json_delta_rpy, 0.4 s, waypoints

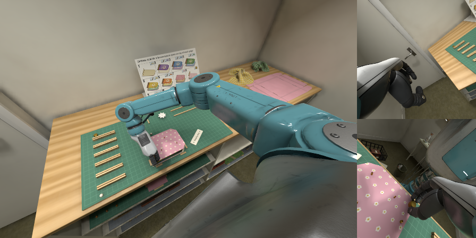R 392 -110 60, 0 1 -100, -100 5 0, 21, tips 15 29 124, 24 64 125, 7 65 125. L 362 417 407, 0 0 -100, -100 0 0, 13, tips 17 -27 107, 17 -67 108, 6 -44 74. Base. Head -37 47. Camera 122 -48 572, 54 -41 -73, -60 -80 0

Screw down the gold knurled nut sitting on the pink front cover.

{"right": {"position": {"x": 0.0, "y": -0.1, "z": 0.0}, "rotation": {"roll": -0.5, "pitch": 0.1, "yaw": 39.0}, "thumb": {"thumb_x": 0.0, "thumb_y": 0.0, "thumb_z": 1.0}, "index": {"index_x": 0.0, "index_y": 0.1, "index_z": 0.0}, "middle": {"middle_x": 0.0, "middle_y": 0.1, "middle_z": 0.0}}, "left": {"position": {"x": -0.2, "y": -0.1, "z": 0.2}, "rotation": {"roll": -0.1, "pitch": 0.0, "yaw": 0.0}, "thumb": {"thumb_x": -0.1, "thumb_y": -0.1, "thumb_z": 0.0}, "index": {"index_x": 0.9, "index_y": 0.3, "index_z": 0.0}, "middle": {"middle_x": 0.0, "middle_y": -0.1, "middle_z": 0.2}}, "base": {"forward": 0.1, "left": 0.1, "turn_left": 0.0}}
